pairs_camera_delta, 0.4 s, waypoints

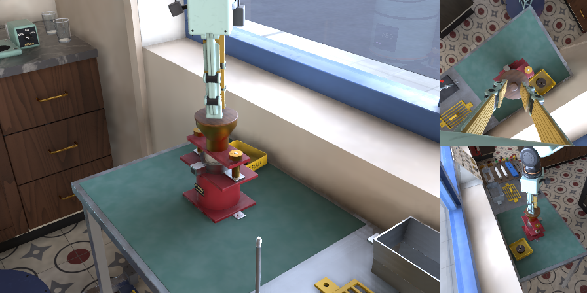R -9 -95 1018, 2 87 49, 14 -49 86, 40. Base. Camera 677, -2 -87 -49

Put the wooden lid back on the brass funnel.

position x=-20 y=-52 z=-25 rotation rx=+0.0 ry=+0.1 rz=-0.1 grip=+20 | base forward=+0 left=+0 turn_left=+0.0
